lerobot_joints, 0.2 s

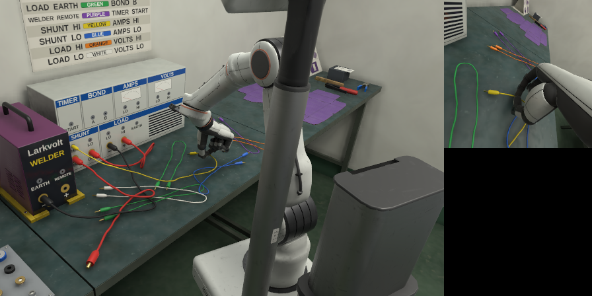R joints -6 11 119 -65 54 96, 592 -63 27, 8 3 -100, 37 -93 0, 0, tips 26 58 155, 28 75 157, 9 64 89, -14 61 79, -31 60 72. Torso joints 410. Base. Camera -440 486 717, 75 -44 -49, -47 -88 8
{"j1.pos": -5.8, "j2.pos": 11.0, "j3.pos": 119.1, "j4.pos": -64.8, "j5.pos": 54.2, "j6.pos": 96.3, "grip.pos": 0, "thumb_x.pos": 25.6, "thumb_y.pos": 58.1, "thumb_z.pos": 154.9, "index_x.pos": 28.1, "index_y.pos": 75.2, "index_z.pos": 156.6, "middle_x.pos": 9.1, "middle_y.pos": 63.9, "middle_z.pos": 88.8, "ring_x.pos": -14.2, "ring_y.pos": 61.0, "ring_z.pos": 79.2, "little_x.pos": -31.4, "little_y.pos": 59.7, "little_z.pos": 72.0, "t1.pos": 409.7, "forward.pos": 0.0, "left.pos": 0.0, "turn_left.pos": 0.0}

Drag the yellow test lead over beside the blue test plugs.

{"j1.pos": -5.8, "j2.pos": 9.8, "j3.pos": 122.8, "j4.pos": -65.8, "j5.pos": 56.9, "j6.pos": 101.5, "grip.pos": 0, "thumb_x.pos": 26.5, "thumb_y.pos": 73.4, "thumb_z.pos": 146.3, "index_x.pos": 29.4, "index_y.pos": 60.8, "index_z.pos": 147.8, "middle_x.pos": 9.2, "middle_y.pos": 63.4, "middle_z.pos": 89.0, "ring_x.pos": -14.2, "ring_y.pos": 60.8, "ring_z.pos": 79.3, "little_x.pos": -30.9, "little_y.pos": 59.6, "little_z.pos": 72.1, "t1.pos": 409.7, "forward.pos": 0.2, "left.pos": 0.1, "turn_left.pos": 0.0}
